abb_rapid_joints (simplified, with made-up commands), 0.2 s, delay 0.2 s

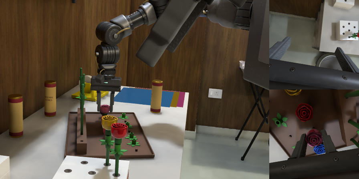R joints 97 65 -125 84 -61 5 -151, 461 -572 60, 0 0 -100, 99 -17 0, 35. L joints -30 128 49 122 -56 15 134, 509 311 409, 45 -22 -87, -45 -89 0, 110. Torso joints 785. Base. Camera 617 683 451, -20 -95 -24, -98 19 6
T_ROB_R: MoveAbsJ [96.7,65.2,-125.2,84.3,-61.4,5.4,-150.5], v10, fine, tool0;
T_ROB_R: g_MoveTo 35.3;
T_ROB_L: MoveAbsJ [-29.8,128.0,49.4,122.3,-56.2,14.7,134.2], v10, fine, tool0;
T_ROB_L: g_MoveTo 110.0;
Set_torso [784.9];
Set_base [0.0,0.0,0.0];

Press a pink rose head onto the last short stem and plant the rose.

T_ROB_R: MoveAbsJ [105.7,62.3,-120.8,79.5,-75.0,10.2,-139.2], v300, fine, tool0;
T_ROB_R: g_MoveTo 0.4;
T_ROB_L: MoveAbsJ [-29.9,128.0,49.4,122.3,-56.2,14.7,134.1], v10, fine, tool0;
